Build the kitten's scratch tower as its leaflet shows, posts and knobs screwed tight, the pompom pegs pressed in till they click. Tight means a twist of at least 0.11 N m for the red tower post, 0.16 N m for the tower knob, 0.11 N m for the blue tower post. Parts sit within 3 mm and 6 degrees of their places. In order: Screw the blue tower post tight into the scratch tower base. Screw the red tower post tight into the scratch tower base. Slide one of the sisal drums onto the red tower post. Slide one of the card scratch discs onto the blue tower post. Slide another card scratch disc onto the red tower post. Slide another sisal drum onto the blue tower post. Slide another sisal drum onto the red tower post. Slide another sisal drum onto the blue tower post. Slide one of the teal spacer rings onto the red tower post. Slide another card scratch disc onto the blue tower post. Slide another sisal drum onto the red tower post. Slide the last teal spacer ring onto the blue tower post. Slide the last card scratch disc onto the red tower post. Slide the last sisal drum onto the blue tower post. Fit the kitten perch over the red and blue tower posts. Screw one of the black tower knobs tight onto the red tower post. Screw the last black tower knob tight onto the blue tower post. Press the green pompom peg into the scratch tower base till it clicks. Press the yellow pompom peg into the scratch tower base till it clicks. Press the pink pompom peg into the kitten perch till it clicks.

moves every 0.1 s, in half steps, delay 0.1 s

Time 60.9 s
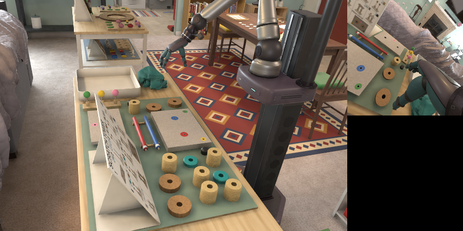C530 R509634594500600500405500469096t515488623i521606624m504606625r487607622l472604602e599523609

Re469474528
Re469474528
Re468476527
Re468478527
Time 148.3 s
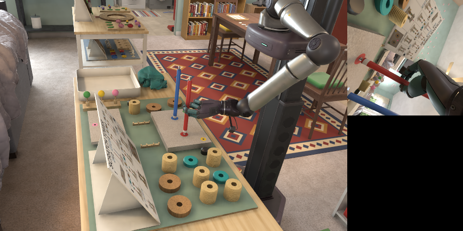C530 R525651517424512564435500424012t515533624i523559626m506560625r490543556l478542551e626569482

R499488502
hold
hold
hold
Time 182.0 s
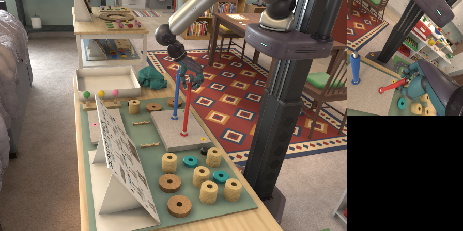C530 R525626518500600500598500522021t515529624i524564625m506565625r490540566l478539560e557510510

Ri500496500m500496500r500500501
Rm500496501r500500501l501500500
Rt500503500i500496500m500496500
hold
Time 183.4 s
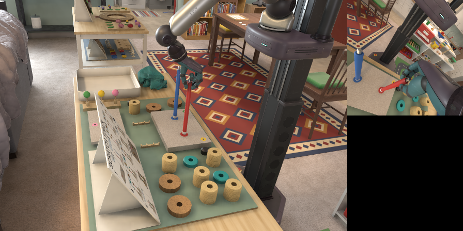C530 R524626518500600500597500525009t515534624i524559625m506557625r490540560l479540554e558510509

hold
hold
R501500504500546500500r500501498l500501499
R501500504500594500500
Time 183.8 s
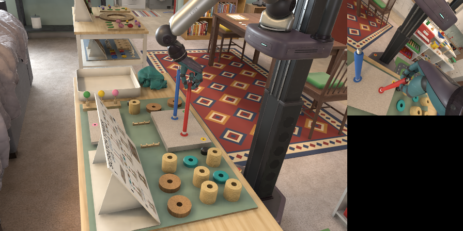C530 R524626518500600500597500525010t515534624i524559625m506557625r491540558l479540553e558510509

R499498504500632500500
R499498504500642500500r499501499l500501499
R499498504500644500500
R499500504498646499500
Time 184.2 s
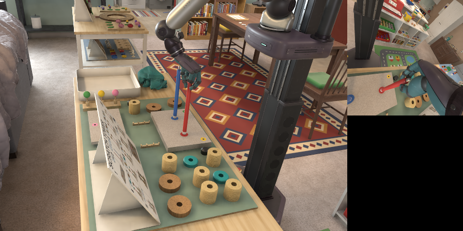C530 R524626518500600500588500453010t514534624i524559625m506558625r490541557l478541551e553508516

R499500504498646499500r500502499
R499498504498646501500
R499498504499644502500
R499498504499642502500
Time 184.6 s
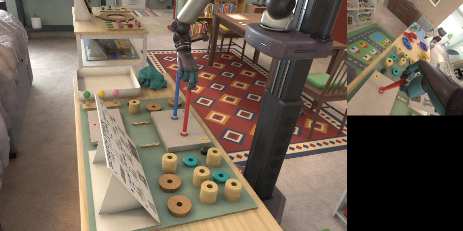C530 R524626518500600499522499402010t515534624i524559625m506557625r490543556l478541551e553500524

R501498504500640500500e538462496
R501498504500636500500
R501500504502630501500e564484445
R501500504502628501500
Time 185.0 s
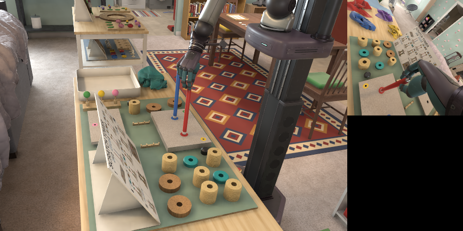C530 R524626519500600499443500418009t515533624i524559625m506557625r490543556l478541551e559493525

R501498504501626502500m500497499
R500498506501628502500e620516391
R500500508501630502500
R500500508501634502500
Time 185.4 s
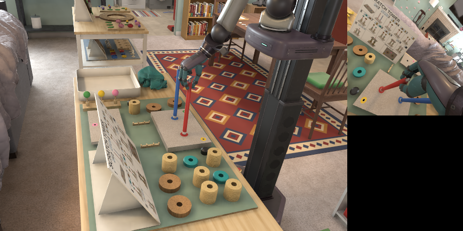C530 R524626519501600500402501479010t515533624i524559625m506557625r490543556l478541551e573492512

R500500506501636502500
R501500502499636502500e698660371
R500498494499632502500t499514495m500497498
R498496491501634502500
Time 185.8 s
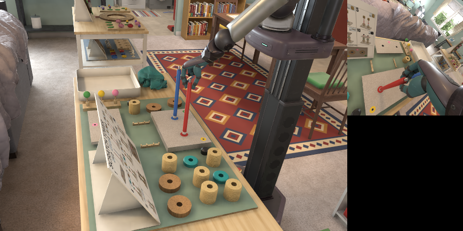C530 R525627520501600500417501556007t513534624i523559625m506554624r490543556l478541551e603507489

R497496495503638503500t505512496i499492497
R497496497504642501500t507511497
R494496498502644501500t508511497m500499500
R494496500500644500500i498491497
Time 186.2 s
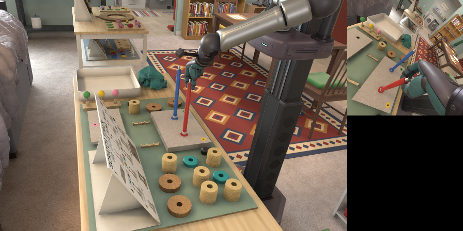C530 R526627519500600500485500599005t510536623i524559625m506553622r490543556l478541551e612532480

R493496502500644500500
R493496504501644498500t509510497
R492496506501644498500e368508537
R492496506501644498500e377504544
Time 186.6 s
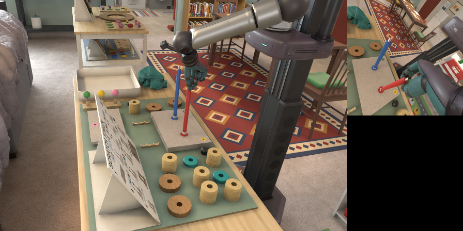C530 R526627518500600500565500576005t511536623i524560626m506552623r490543556l478541551e591536482

R492496508500636500500e397492545
R494496509500598500500t509511497e429488535
Rt507508498i499492498e461490521
R497498512500518500500t502503499i499497499
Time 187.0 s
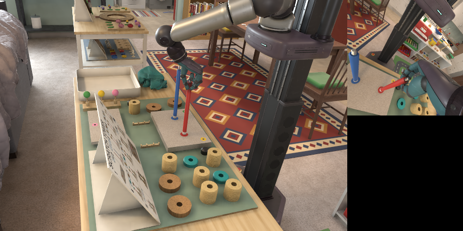C530 R525627517500600500599500515006t512536623i524560626m506552623r490543556l478541551e574536489

Rt500499500i500501500m500501500
Rt500497500i500503500m500504500
R497498512500492500500t501495500i500505500m500506500
R499498510502456501500t503491500i500507499m500514501r500498504l500500503
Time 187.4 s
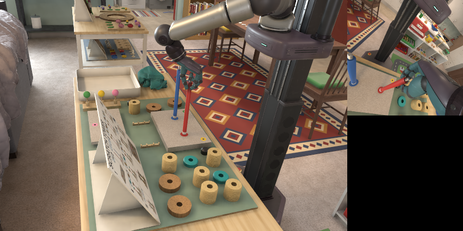C530 R525626518501600500599499511011t511533623i524562626m506555623r490543556l478541551e572535490

R500500506499416502500i500505499m500515502l500499503e553512473
R501500502499386502500t502496501i500502500m500513502r500498507l501498506
R501500502500376500500m500503501l500499504e598514460
R501498504502374501500t501501501m500498501r500500504l500500503
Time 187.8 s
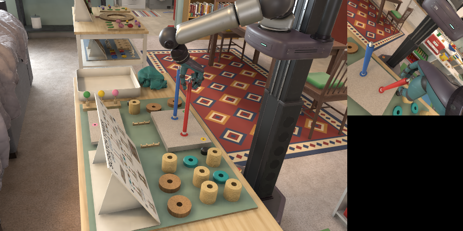C530 R525626518500600499583500555029t514525624i524568625m506571625r490541561l479540556e579536487

R501498504502372501500r500500502l500500502
R501498504502372501500r500500502
R501498502502370501500r500500502e618484484
R501498504501372502500l500500501
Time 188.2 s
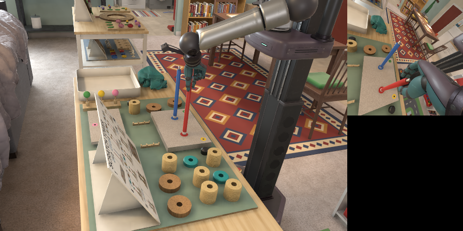C530 R525627518501600500524500597026t515526625i524567626m506568625r490541565l478540558e597536481

R501498504501372502500
R499496504501372502500
R499498504502372501500l501499501
R501498504502372501500
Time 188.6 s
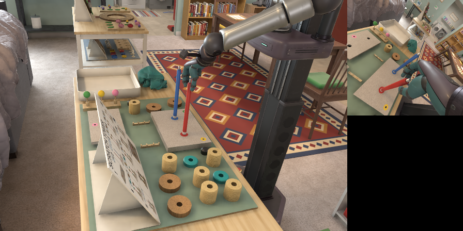C530 R524627519501600500451500587026t515526625i524567626m506568625r490541566l478540559e613529481

R501500504499378502500
R501496502499414504500
R500496500499454504500
hold
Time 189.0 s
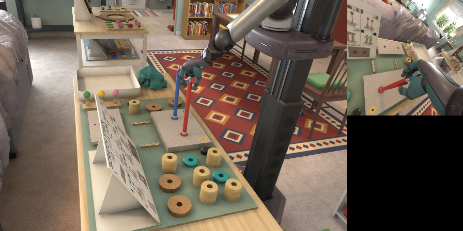C530 R524627519500600500409500541026t515526625i524567626m506568625r490541566l479539560e603507490

hold
R501498502
hold
hold
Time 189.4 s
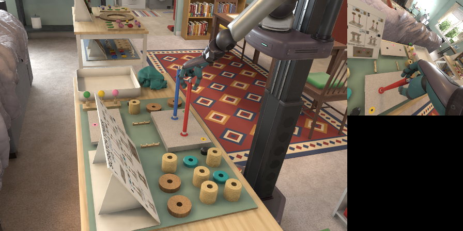C530 R524626518500600501407499538026t515526625i524567626m506568625r490541566l479539560e601505491

R501498504
R501498504
hold
R501500504
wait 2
R502500501513490499500t500498500i500502500m500502500
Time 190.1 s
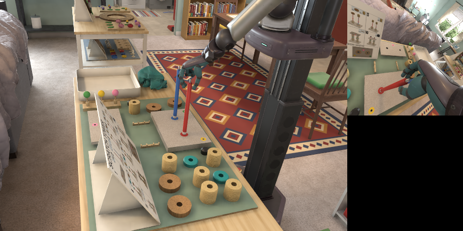C530 R524626519500600500408499538026t515526625i524567626m506568625r490541566l479539560e600505491

R501500498527482501500
R502500492543470501500
R505500491555464502500
R505500489561458504500
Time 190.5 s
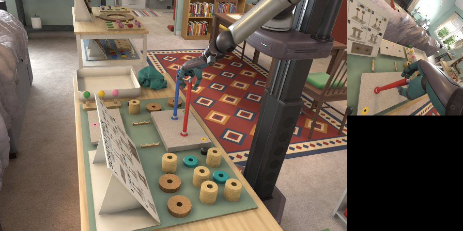C530 R524627519499599513405495529030t514524625i524569626m506569626r490541566l479539560e608512487

R505500491565456505500
R505502491565456503500
R505504491565458503500
R506506493565458503500
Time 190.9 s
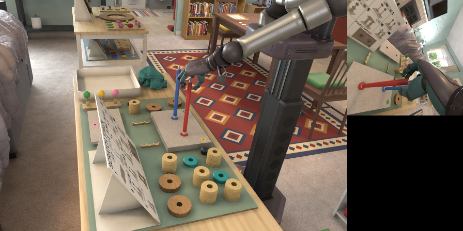C530 R525627518490588547401488501030t514524625i524569626m506570626r490541566l479539560e628533482

R506506493565456503500
R508506494564456502500
R507506496561460504500
R507506498551466503500
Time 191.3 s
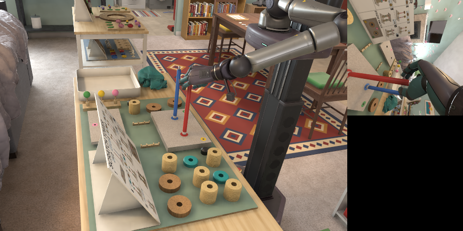C530 R525627517473564572405492471030t514524625i524569626m506570626r490541566l479539560e642552484

R504504499539474502500
R502502501523484500500
hold
hold
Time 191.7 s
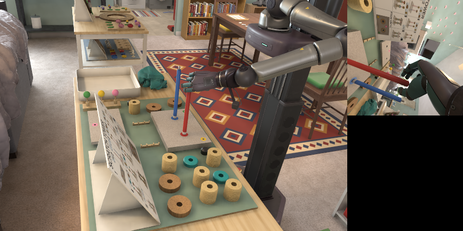C530 R525627517459543580411500454030t514524625i524569626m506570626r490541566l479539560e650563489

hold
hold
hold
R502500501
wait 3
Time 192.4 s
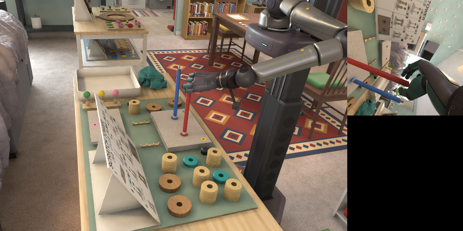C530 R525627517458542580411501453030t514524625i524569626m506570626r490541566l479539560e650564489

Rt501507500i500494500m500495500
R499498504498500501500
R497498503i500494500m500494500
Rt500505500i500493500m500494500
Rt500505500i500494500m500494500
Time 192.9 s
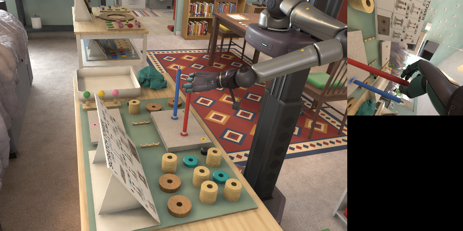C530 R525627517458543580411500453019t515530625i524563626m506565626r490541566l479539560e650564489

Rt500500499i500493500m500494500
Rt500500499i499498499m500497499
Rt501517495i498491497m500494497r500500499l500500499
R501500504500504500500t503532488i497486494m499488493r500500497l500500497
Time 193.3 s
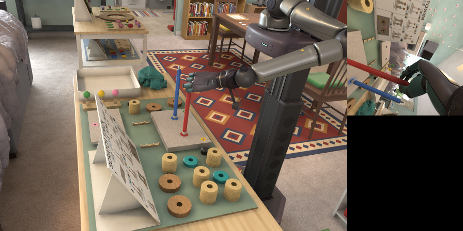C530 R525627517458543580412500453015t515529625i524559626m506559626r490541566l479539560e650564489

R499498502500516500500t505541481i496481492m499484491l501500497
R496498501500532500500t505539481i496480491m499483491r500500497
R492498500500544500500r500500497l501501497
R492498500500548500500t505537482
